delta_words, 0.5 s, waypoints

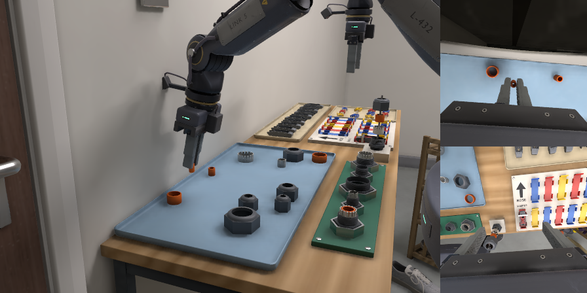R 373 108 1158, -1 100 0, 41 0 91, 110. L -63 265 803, -20 98 9, 40 0 92, 11. Base. Camera 1164, 0 28 96, 100 1 0

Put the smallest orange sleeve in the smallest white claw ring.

R right 0 L right 185 up 16 near 65 tipaway 0 close 3 B500500500
